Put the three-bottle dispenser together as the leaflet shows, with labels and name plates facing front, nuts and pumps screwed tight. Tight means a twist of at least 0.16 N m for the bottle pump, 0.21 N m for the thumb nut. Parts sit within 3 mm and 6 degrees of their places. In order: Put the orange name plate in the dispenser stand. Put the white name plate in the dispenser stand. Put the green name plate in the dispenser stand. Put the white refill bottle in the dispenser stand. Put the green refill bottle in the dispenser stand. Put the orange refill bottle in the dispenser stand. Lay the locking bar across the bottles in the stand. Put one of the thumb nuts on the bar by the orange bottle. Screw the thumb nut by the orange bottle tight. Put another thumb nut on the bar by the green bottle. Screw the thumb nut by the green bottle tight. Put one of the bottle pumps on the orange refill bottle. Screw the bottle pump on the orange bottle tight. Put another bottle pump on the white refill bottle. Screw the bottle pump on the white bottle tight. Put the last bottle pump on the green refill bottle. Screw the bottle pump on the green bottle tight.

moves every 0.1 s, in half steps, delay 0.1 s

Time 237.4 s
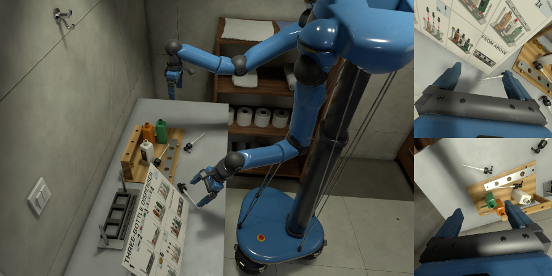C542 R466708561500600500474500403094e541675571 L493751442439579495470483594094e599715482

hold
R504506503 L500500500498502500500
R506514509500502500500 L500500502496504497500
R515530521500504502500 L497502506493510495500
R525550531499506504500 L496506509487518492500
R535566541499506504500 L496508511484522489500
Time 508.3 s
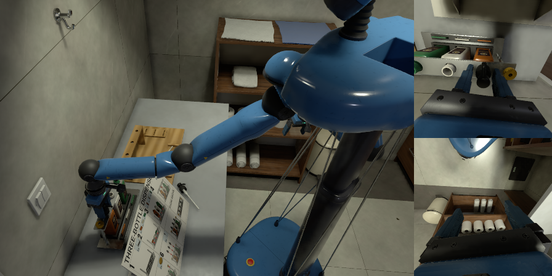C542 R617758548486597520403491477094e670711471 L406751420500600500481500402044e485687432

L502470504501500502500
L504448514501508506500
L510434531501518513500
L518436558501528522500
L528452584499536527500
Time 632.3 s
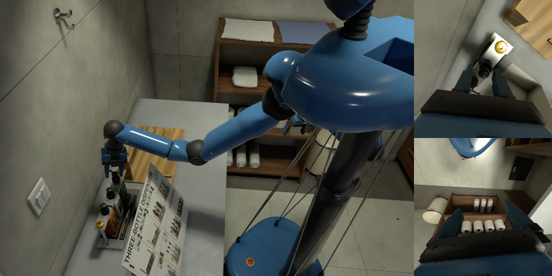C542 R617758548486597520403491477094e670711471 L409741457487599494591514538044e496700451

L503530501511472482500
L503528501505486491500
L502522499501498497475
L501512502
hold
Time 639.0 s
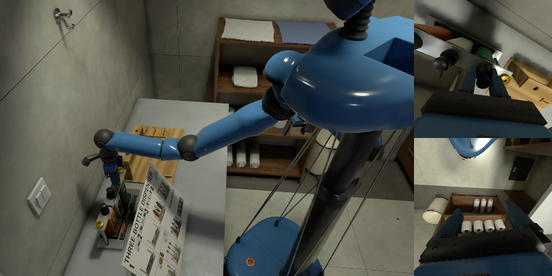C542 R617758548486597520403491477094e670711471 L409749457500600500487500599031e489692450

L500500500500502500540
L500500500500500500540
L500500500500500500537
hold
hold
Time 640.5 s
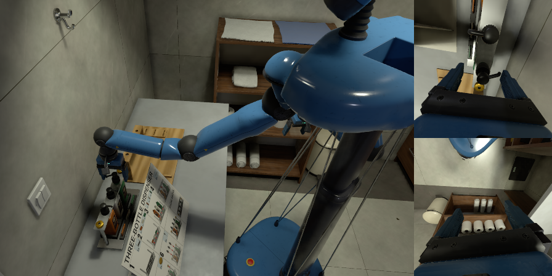C542 R617758548486597520403491477094e670711471 L409746457500600500400500499083e489693450

L500498500500392500500
L500498500502392499500
L500500500502392499500
L500500500500392500500
L500502500500392500460
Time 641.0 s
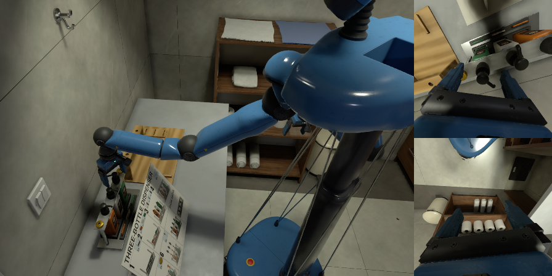C542 R617758548486597520403491477094e670711471 L409746457500600500442500419083e489692449

L500510500500392500500
L500518500500400500460
L501512502500438500500
L500504500500480500460
L502500499500498500466
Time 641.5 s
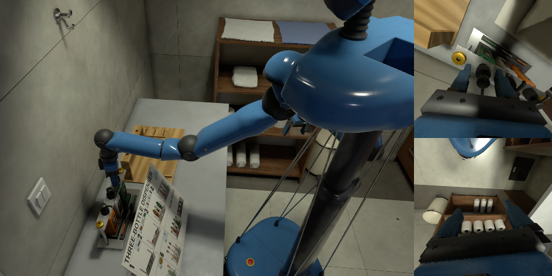C542 R617758548486597520403491477094e670711471 L409749457500600500527500404053e489692450

hold
hold
hold
hold
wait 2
L500500500500546500500
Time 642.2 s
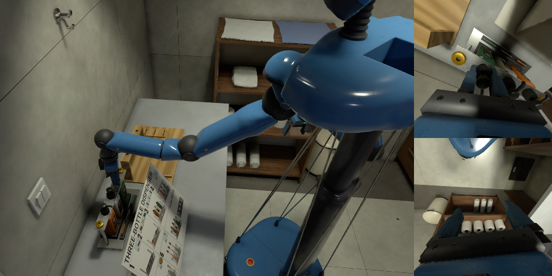C542 R617758548486597520403491477094e670711471 L409749457500600500528500404031e489693450

L500500500500592500500
L500500500500606500500
L500500500500608500500
L500500500500608500500
L500500500500608500500
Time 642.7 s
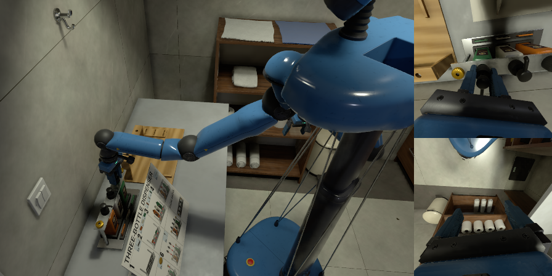C542 R617758548486597520403491477094e670711471 L409749457500600500454500411031e489693450

L500500500500608500500
L500500500500608500500
L500500500500608500500
L500500500500608500500
L500500500500608500500
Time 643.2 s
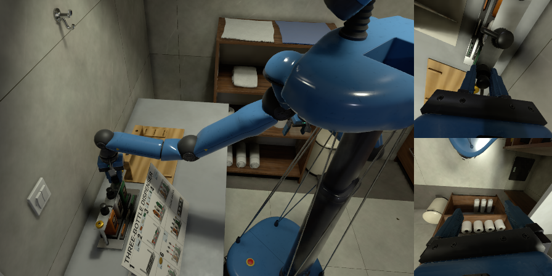C542 R617758548486597520403491477094e670711471 L409749457500600500400500495031e489693450

L500500500500608500500
L500500500500608500500
L500500500500608500500
L500500500500608500500
L500500500500602500519
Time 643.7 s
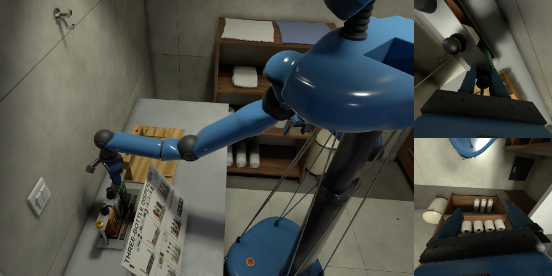C542 R617758548486597520403491477094e670711471 L409749457500600500445500583031e489692450

L500500500500564500500
hold
hold
hold
hold
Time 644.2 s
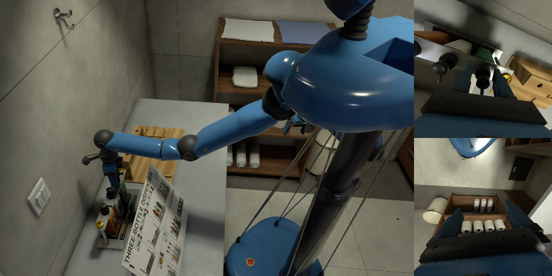C542 R617758548486597520403491477094e670711471 L409749457500600500490500600050e489692450

L502496499500500500516
L502488499
L500482500500500500519
L500486500
hold
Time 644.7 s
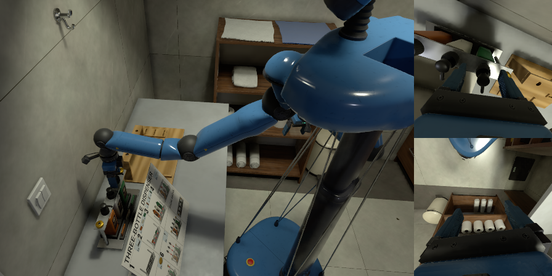C542 R617758548486597520403491477094e670711471 L409747457500600500490500600080e489692450

hold
L500500500500494500500
L500500500500456500500
L500498500500418500500
L500498500500402500500
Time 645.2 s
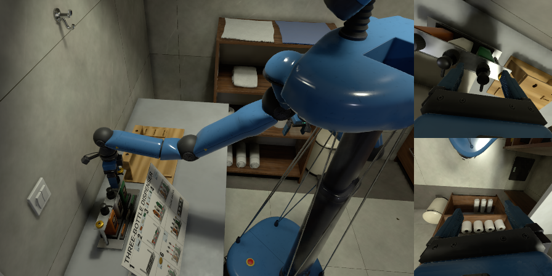C542 R617758548486597520403491477094e670711471 L409747457500600500476500597083e489692450

L500500500500398500500
L501500502500398500500
L503500501500398500500
L500500500500398500500
L500500500500398500500
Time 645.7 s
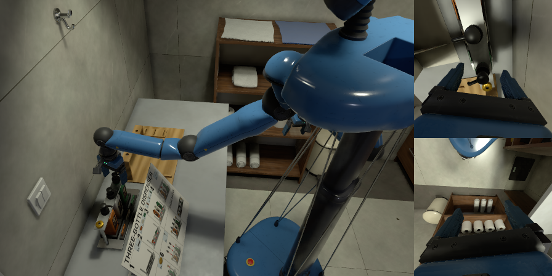C542 R617758548486597520403491477094e670711471 L409747457500600500407500535083e489693450

L500498500500398500500
L502498499500398500500
L500500500500398500500
L500500500500398500500
L500498500500400500500
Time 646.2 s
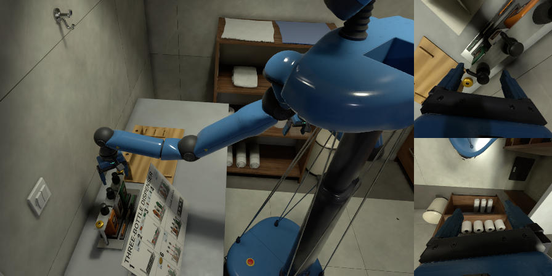C542 R617758548486597520403491477094e670711471 L409747457499600500419500442083e489693450

L500500500502400499500
L500500500502398499500
L500498500500396500500
L502498499500398500500
L502500499500400500500
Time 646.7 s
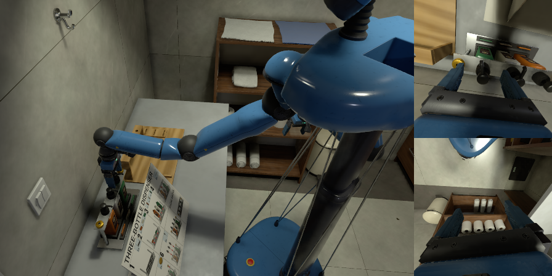C542 R617758548486597520403491477094e670711471 L409746457500600500503500400083e489692450

L500500500500398500500
L500500500500398500500
L500500500500398500500
L500500500500398500500
L500498500500398500500
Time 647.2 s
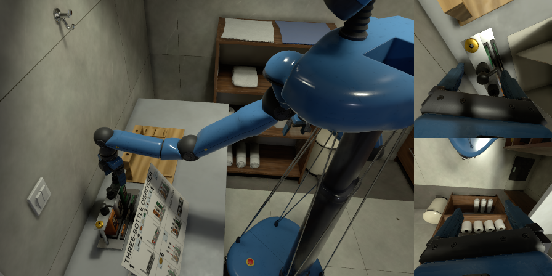C542 R617758548486597520403491477094e670711471 L409747457500600500579500439083e489692450

L500498500501398502500
L500500500501400502500
L502500499502398499500
L500500500502398499500
L500502500500398500460
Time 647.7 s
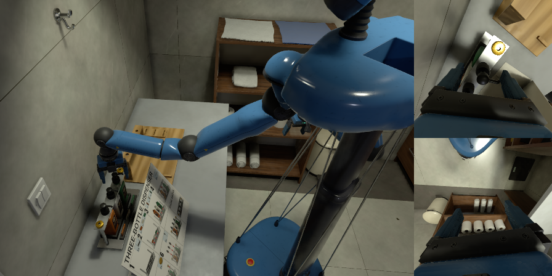C542 R617758548486597520403491477094e670711471 L409747457500600500591500541083e489693449

L500510500500398500500
L500516500500406500460
L500512500500442500500
L500504500500480500460
L500500500500498500464
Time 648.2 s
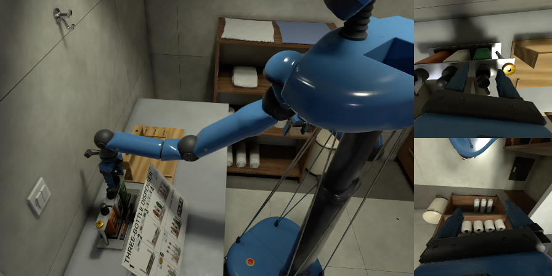C542 R617758548486597520403491477094e670711471 L409749457500600500531500595055e489693449

hold
hold
hold
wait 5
L500498500500544500500
L500498500500586500500
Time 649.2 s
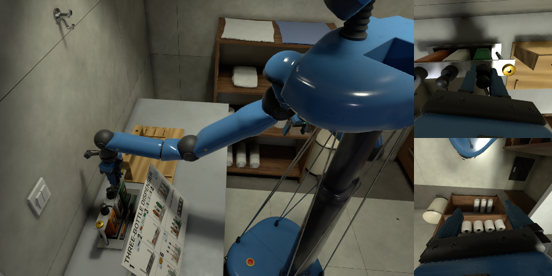C542 R617758548486597520403491477094e670711471 L409749457500600500530500595031e489692449

L502498499500600500500
L502498499500602500500
L500498500500602500500
L500498500500602500500
L500498500501602502500
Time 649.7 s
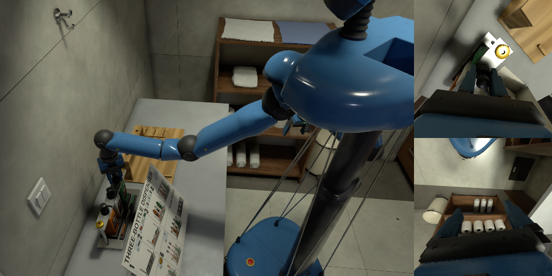C542 R617758548486597520403491477094e670711471 L409749457500600500590500544031e489692450

L500498500501602502500
L500498500500602500500
L500498500498602501500
L500498500501602502500
L500498500501602502500
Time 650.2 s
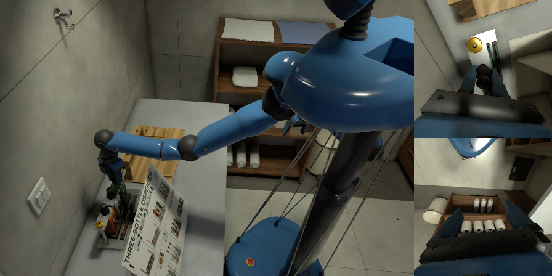C542 R617758548486597520403491477094e670711471 L409749457500600500581500441031e489692450

L500498500501602502500
L500498500500602500500
L500498500500602500500
L500498500501602502500
L500498500501602502500
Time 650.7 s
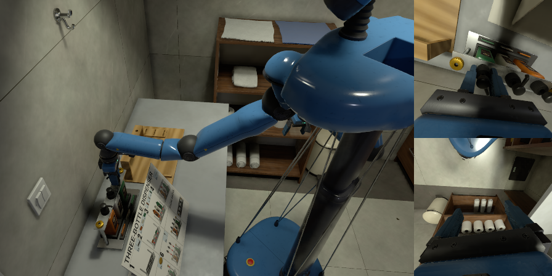C542 R617758548486597520403491477094e670711471 L409750457500600500506500400031e489692450

L500498500500602500500
L501498502500602500500
L501498502500602500500
L500498500500602500500
L500498500500602500500
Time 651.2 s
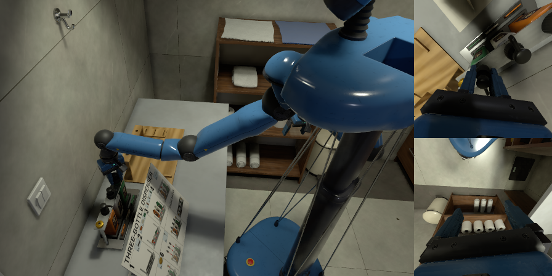C542 R617758548486597520403491477094e670711471 L409750457500600500415500447031e489692450

L500498500500602500500
L500498500500602500500
L500498500500602500500
L502498499500602500500
L502498499501602502500
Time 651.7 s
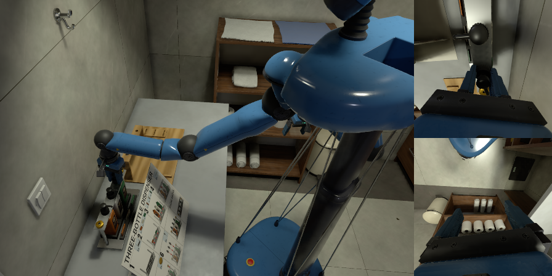C542 R617758548486597520403491477094e670711471 L409750457500600500409500541031e489692450

L502498499500602500500
L501498502500602500500
L501498502500596500519
L500498500500560500500
hold
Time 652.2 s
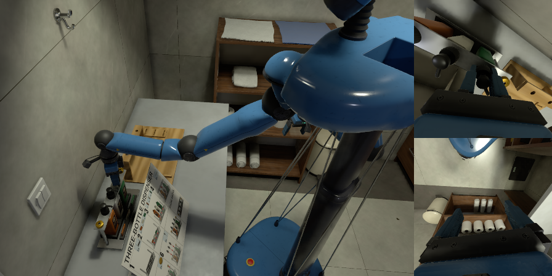C542 R617758548486597520403491477094e670711471 L409750457500600500481500598031e489693450

hold
L502500499500500500500
L502500499
L500498500500500500516
L500490500
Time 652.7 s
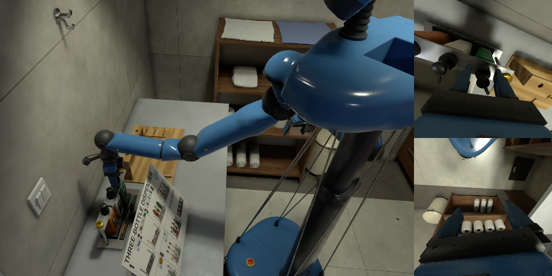C542 R617758548486597520403491477094e670711471 L409750457500600500491500600050e489693450

L500482500500500500519
L503484501
hold
hold
L500500500500492500500
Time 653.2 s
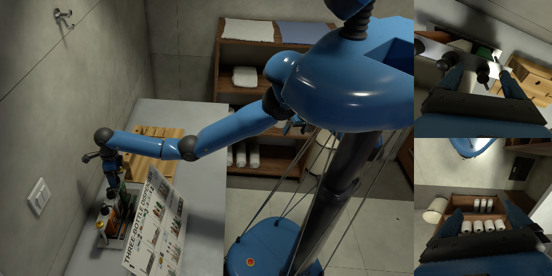C542 R617758548486597520403491477094e670711471 L409747457500600500491500600083e489693450

L497500499500456500500
L500500500500418500500
L500500500500400500500
L500500500500398500500
L500498500500398500500
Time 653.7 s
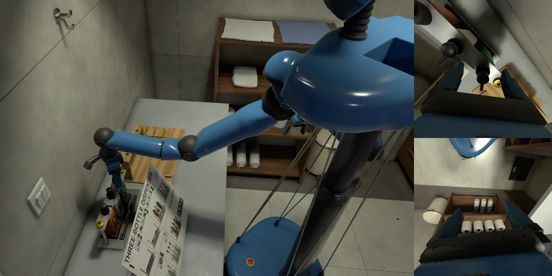C542 R617758548486597520403491477094e670711471 L409747457500600500442500581083e489693450

L500498500500398500500
L500500500500398500500
L500500500500398500500
L502500499500396500500
L502500499500396500500
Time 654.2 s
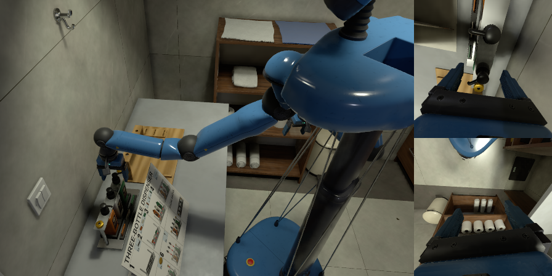C542 R617758548486597520403491477094e670711471 L409747457500600500400500496083e489692450

L500500500502398499500
L500498500502398499500
L500498500500398500500
L500500500500398500500
L500500500500398500500
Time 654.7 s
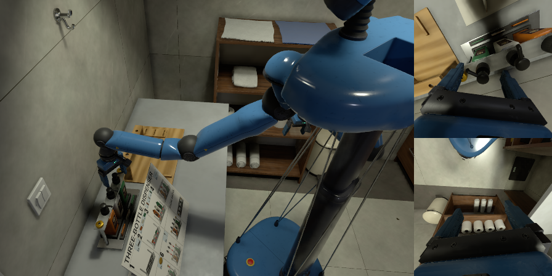C542 R617758548486597520403491477094e670711471 L409747457500600500448500415083e489692450

L500500500500398500500
L500498500500398500500
L500500500500398500460
L500510500500398500500
L502518499500404500460
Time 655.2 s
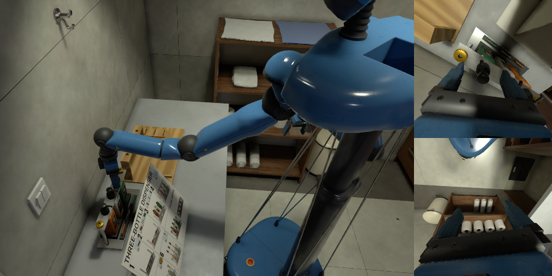C542 R617758548486597520403491477094e670711471 L409747457500600500543500410083e489692450

L502514499500442500500
L500504500500480500500
L500498500501496502460
L500498500501500502464
hold
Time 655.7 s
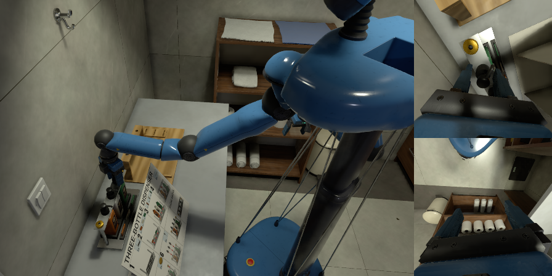C542 R617758548486597520403491477094e670711471 L409750457499600500579500438040e489693450

hold
hold
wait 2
L500500500500544500500
L500500500500588500500
L500500500500602500500
